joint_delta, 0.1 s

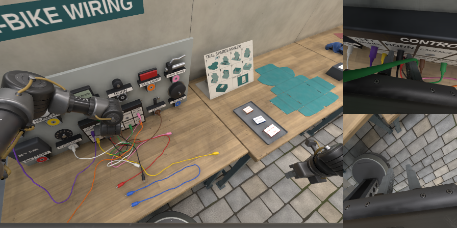R joints 84 81 -121 120 -51 -21 -65, 321 -489 953, 10 1 -100, 10 -99 0, 28. L joints 79 22 -127 90 -70 -46 11, 563 341 917, 45 47 -76, 46 -85 -25, 28. Torso joints 905. Base. Head 0 52. Camera 126 0 1594, 62 0 -78, 0 -100 0

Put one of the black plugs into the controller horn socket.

R500500500499501500499500 L506493508531455498548501 B500500500
